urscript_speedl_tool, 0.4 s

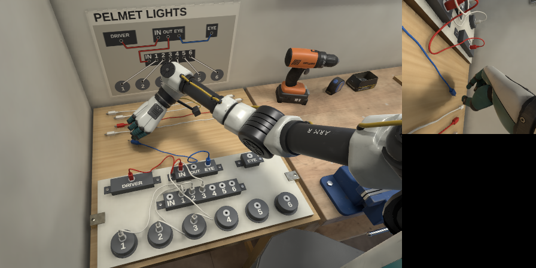R -183 617 549, -63 76 14, -28 -5 -96, 10, tips 15 29 124, 15 64 125, 7 43 74, -10 40 66, -21 39 59. Base. Camera 677, 3 74 67, 100 -4 0

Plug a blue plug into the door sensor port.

speedl(in_tool([0.046, -0.008, 0.081, -0.02, 0.00, -0.01]), a=5)
rq_move(231)
set_thumb([0.000, 0.000, 0.000])
set_index([0.000, 0.000, 0.000])
set_middle([0.000, 0.000, 0.000])
set_ring([0.000, 0.000, 0.000])
set_little([0.000, 0.000, 0.000])
set_base([0.000, 0.000, 0.000])
